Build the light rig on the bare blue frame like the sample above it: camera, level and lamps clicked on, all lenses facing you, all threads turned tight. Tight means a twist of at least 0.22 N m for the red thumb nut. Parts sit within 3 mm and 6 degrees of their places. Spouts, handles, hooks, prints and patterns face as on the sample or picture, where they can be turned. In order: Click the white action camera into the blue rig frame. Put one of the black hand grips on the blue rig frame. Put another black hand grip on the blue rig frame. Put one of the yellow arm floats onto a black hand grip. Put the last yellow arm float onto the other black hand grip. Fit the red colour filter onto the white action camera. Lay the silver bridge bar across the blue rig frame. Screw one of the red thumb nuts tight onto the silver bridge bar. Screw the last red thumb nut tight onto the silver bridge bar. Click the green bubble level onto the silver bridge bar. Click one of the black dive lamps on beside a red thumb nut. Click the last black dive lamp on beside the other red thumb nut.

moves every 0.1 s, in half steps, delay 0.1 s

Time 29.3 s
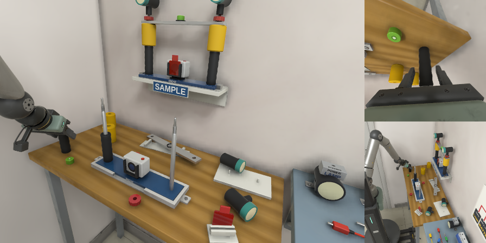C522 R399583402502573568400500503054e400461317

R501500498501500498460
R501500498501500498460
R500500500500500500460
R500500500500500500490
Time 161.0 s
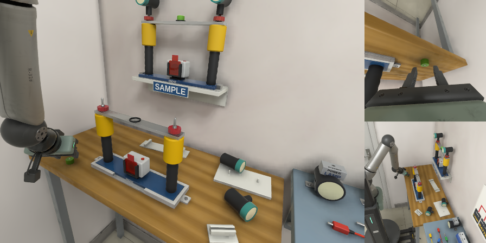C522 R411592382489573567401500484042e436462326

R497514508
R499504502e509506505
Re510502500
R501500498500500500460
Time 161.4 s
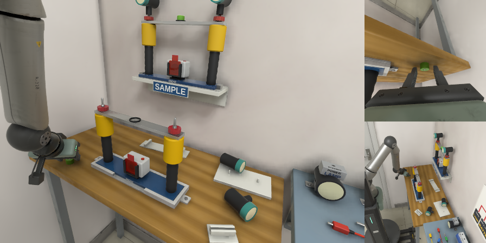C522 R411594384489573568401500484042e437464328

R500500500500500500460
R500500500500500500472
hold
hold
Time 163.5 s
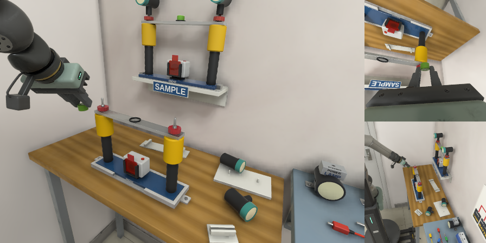C522 R442538369510573568401507508022e432435261

R597498503499502504500
R600500505501502506500
R593504505502500507500
R562518503
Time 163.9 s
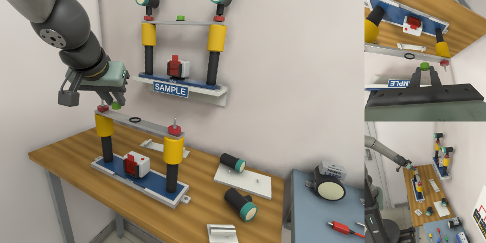C522 R464537369508573568400502509022e435435267

R529526502500500503500
R510516500
hold
R500500500
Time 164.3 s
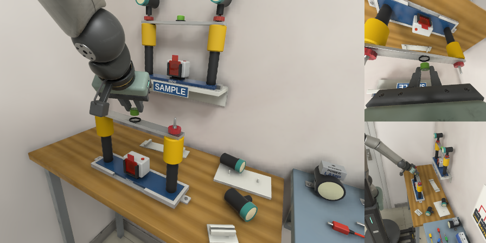C522 R471541369506573568400500509022e436436272

hold
hold
hold
R498510499
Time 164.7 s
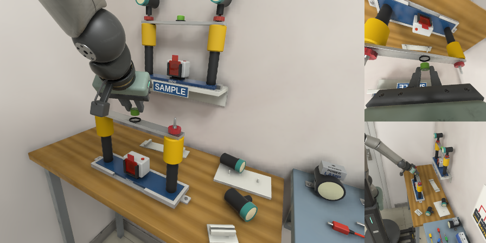C522 R471541370506573568400500509022e436436272

R498520499502500501500
R498520499
R500514500
R500508500
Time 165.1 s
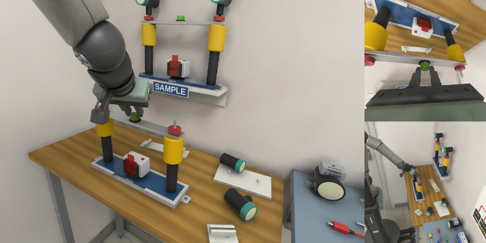C522 R470545369506573568400500509022e437436275

hold
hold
R498510499498500499500
R500518497
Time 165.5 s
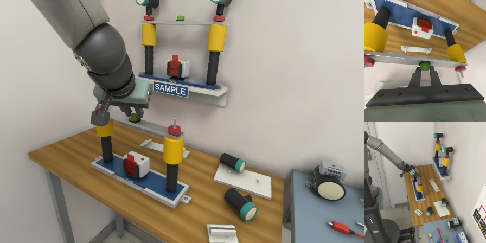C522 R470545369506572569400500509022e437436275

R500524497496500502500
R500532497
R498532496493500499500
hold
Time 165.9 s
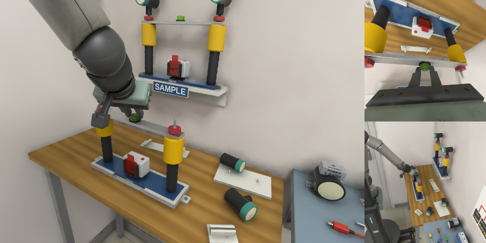C522 R470546369506572570400500509023e437437276

hold
hold
hold
hold
R498512499494500501500
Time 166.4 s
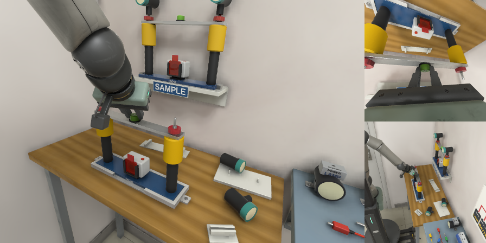C522 R470546369506572569400500509022e437437276

R500500500497500500500
R499496502
hold
hold
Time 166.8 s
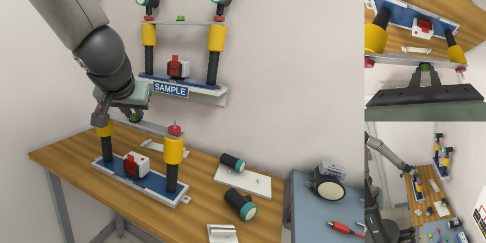C522 R470546369506573568400500509022e437437275

R500500500
R500502500
R500510500499500502500
R500520497497500500500
R500526497
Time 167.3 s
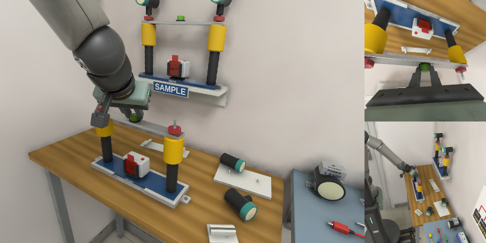C522 R470546369506573568400500509022e437437277

R498534496494500501500
R498536496
hold
hold
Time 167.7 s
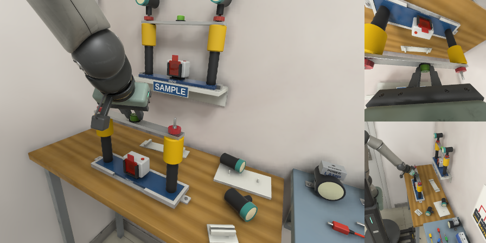C522 R470546369506571570400500509022e437437277

R500526497
R498518499492500501500
R500510500494500501500
R500502500497500500500
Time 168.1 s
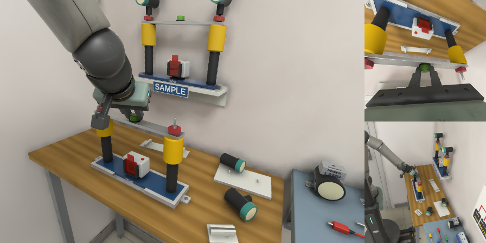C522 R470546369506572569400500509022e437437276

R500500500
hold
hold
R500500500500500500514
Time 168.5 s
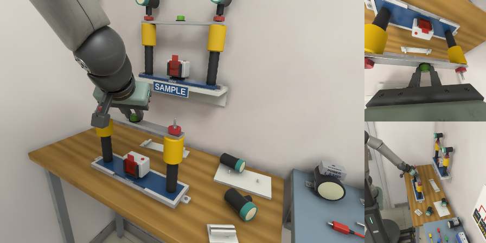C522 R470546369506573568400500509022e437437276

hold
hold
hold
hold
R497496500494500501500
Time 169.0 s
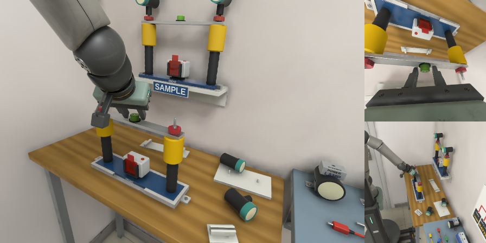C522 R470546369506573568400500509036e437437276

R499492502489500501500
R500488503486500502500
R500486503483500502500
R502486501484500500500
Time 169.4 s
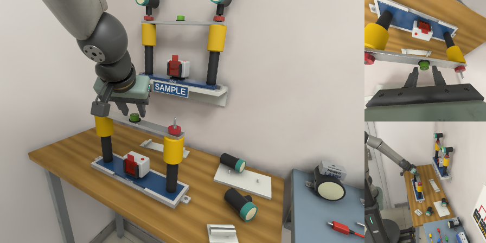C522 R470544370505580560400499508036e436436275

R502488501484500500500
R503492500487502500500
hold
hold
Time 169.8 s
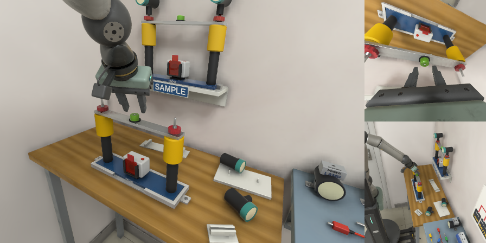C522 R470542370505585553400500509036e435436275

hold
R500500500499500502464
hold
hold
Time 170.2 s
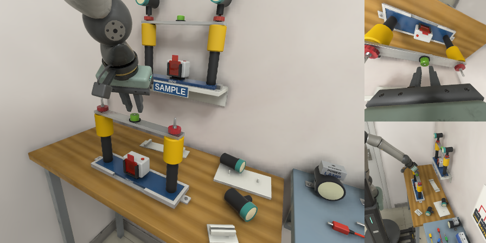C522 R470542370505585553400500509000e435436275

hold
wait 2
R498506499
R498510499
R500506500
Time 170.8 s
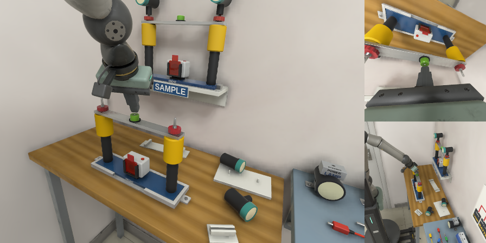C522 R470543370505585553400500509000e435437276

hold
hold
R500510500
R498518499498500499500
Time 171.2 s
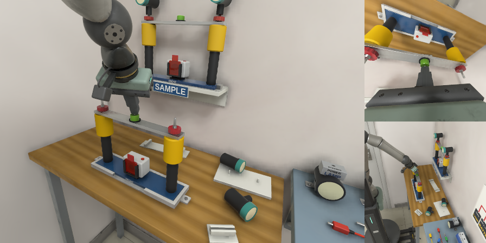C522 R470543370505585553400500509000e436437276

R500526497
R498534496
R498534496
hold
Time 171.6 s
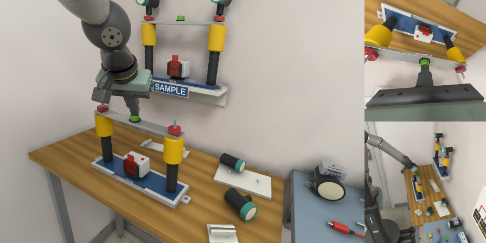C522 R470544370505584554400500509000e436436276

hold
R498510499
R498486499
R499462502497500500500
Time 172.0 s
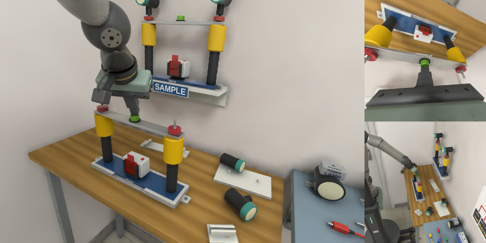C522 R470543370505585553400500509000e435437275

R502450501
R503468500
hold
hold
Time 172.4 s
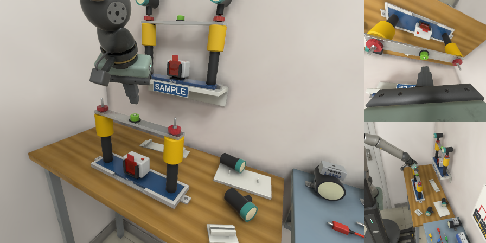C522 R470536370505585553400500509000e435436271

hold
hold
R522506502500502500540
R547512502501506498540
R572518503502512491540
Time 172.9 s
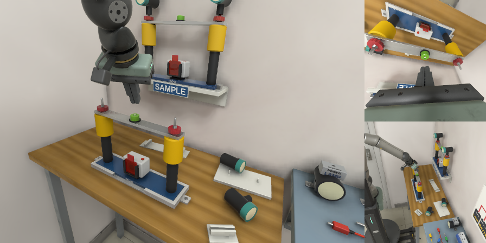C522 R474536370506585553401500510031e436436273

R587522503501518486540
R594524503499522482540
R596524502497526478516
R593522502499526476500
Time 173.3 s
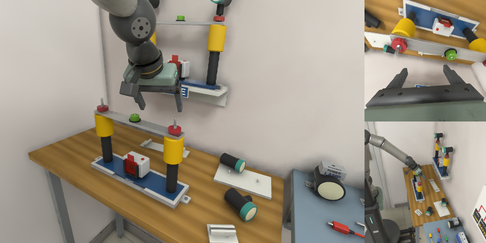C522 R493541370523583550404512525097e437438284

R594522503499526476500
R597522500497524478500
R596522502498522480500
R594524500498520486500
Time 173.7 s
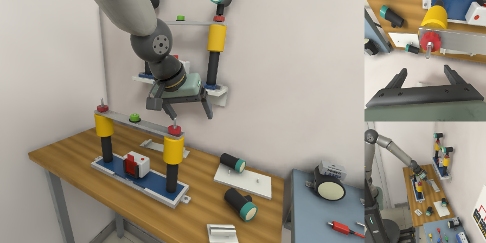C522 R514546371546578542413528542097e437444300

R593526502500518490500
R589530504504514495500
R583536507506512499500
R574544510509512505500
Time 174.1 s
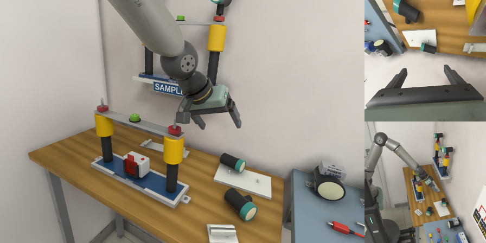C522 R535553371555575537421532553097e448451310

R560556517511512509500
R547566522515512510500
R529574528519512512500
R511574529520512510500
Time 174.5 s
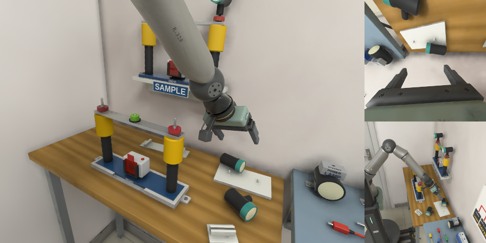C522 R547566375554575538425522563097e468460312

R495572529520510510500
R486560527518506509500
R487546520515504507500
R489524511510502503500
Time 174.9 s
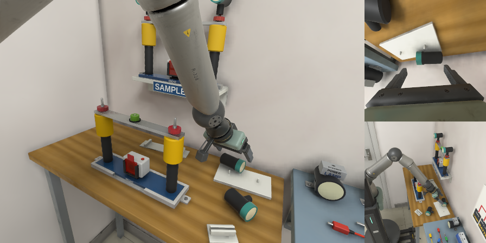C522 R547581381551573545429507570097e482468311

R495508503
hold
hold
hold
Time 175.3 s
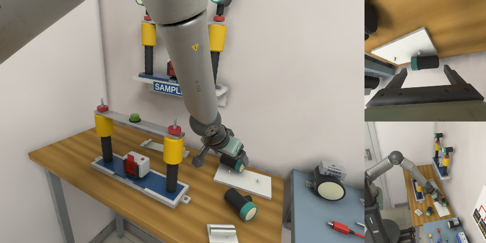C522 R546583382551572547429504570097e483469310

R505514507499500502500
R511526511
R513532513
R513528513
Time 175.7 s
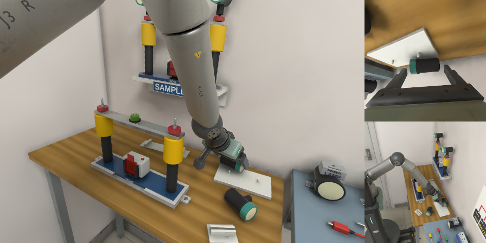C522 R548587384550573547429504570097e486473313

R512528514
R511524511
R508514506
hold
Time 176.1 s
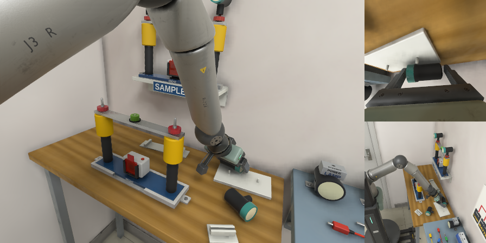C522 R550593386550573547429504570097e488477315

hold
R500500500500500500460
R500500500500500500460
R500500500500500500460
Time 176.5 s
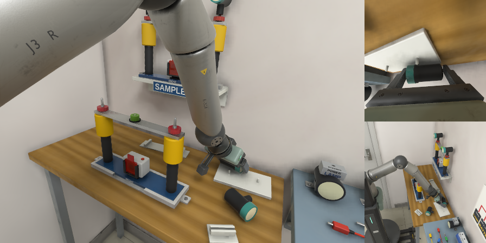C522 R550593386550573547429504570075e488478315

R500500500500500500490
R500500500500500500490
R500500500500500500490
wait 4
R500478500
R500454497500500503500
R499442492501508508500
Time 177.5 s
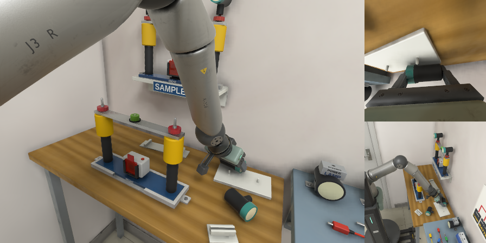C522 R550589386550573547429504570076e486474314

R495446483499516514500
R492454478500520520500
R491462473499524524500
R492468471499528527500
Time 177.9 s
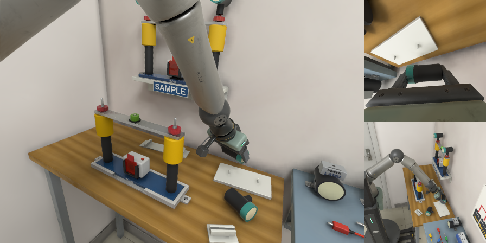C522 R549579382546579541438495579076e474467316

R487468474500528526500
R485468470499528524500
R482466471497528526500
R478464473499526527500
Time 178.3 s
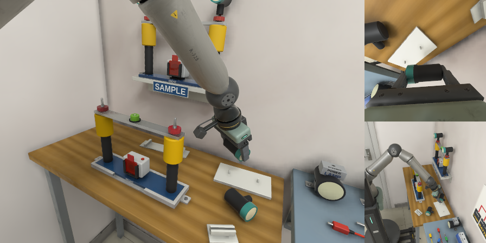C522 R546572376536588531459485590076e463464321

R477462471499526527500
R471460472497528526500
R464458474496528525500
R457454471496526525500
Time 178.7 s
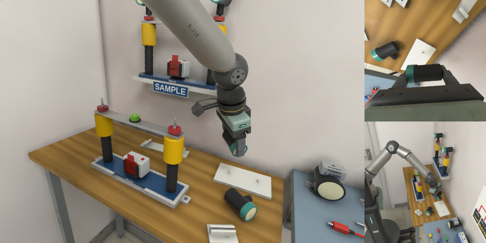C522 R540563370523594524483480596076e456460319

R448448472497526526500
R437442473495526526500
R430440473493526525500
R427438470495528526500
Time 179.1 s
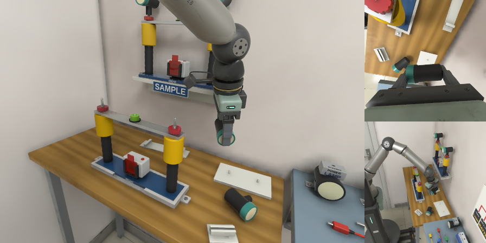C522 R527551364509598518507482598076e449454314

R427436470495528526500
R427436473493526528500
R426438475493526528500
R429438474493526525500
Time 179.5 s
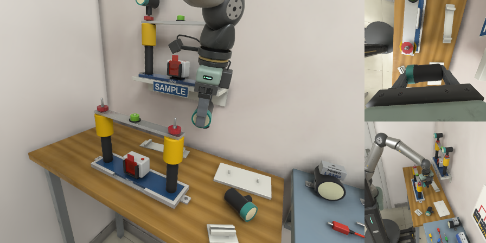C522 R511537358492599514531489595076e442447304

R431440474494526523500
R446468481495520519500
R466498488497512513500
R484508498
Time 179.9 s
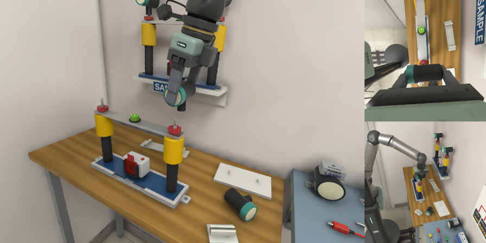C522 R498528353479597513547499588076e439443297

hold
hold
hold
hold
R502510501
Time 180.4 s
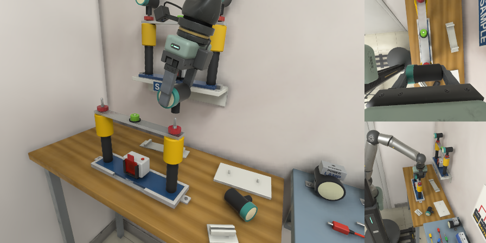C522 R496529353477597513548500587076e439443297

R502520501497498500500
R502524501
R500524500500500500500
R500522500
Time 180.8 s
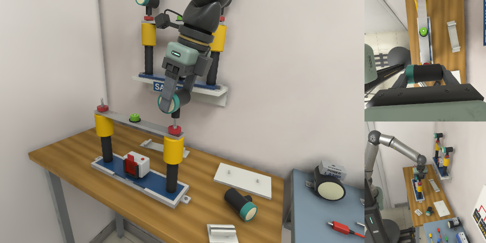C522 R497533353477597512548501588076e439444300

R500520500
R500512500
hold
hold
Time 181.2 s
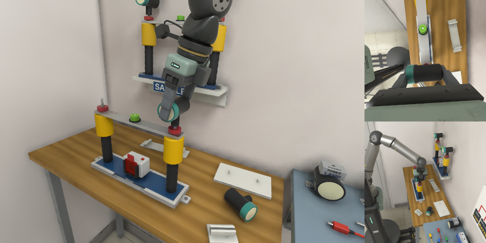C522 R497537353477597512548500588076e440445301

R498510499
R498518499
R500528497498500499500
R500534497
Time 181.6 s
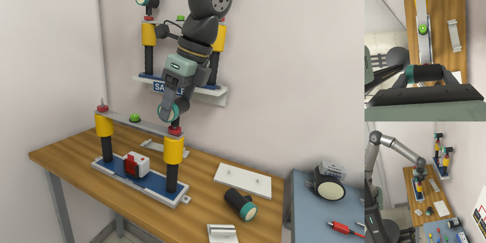C522 R497537353477597513548500588076e440445301

R500534497
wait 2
R498526499
R498516499
R500506500
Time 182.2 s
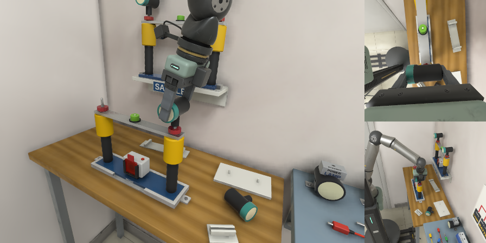C522 R497537353477597513548500588076e440445301

R500498500
R500496500
hold
hold
R501496498500500500518
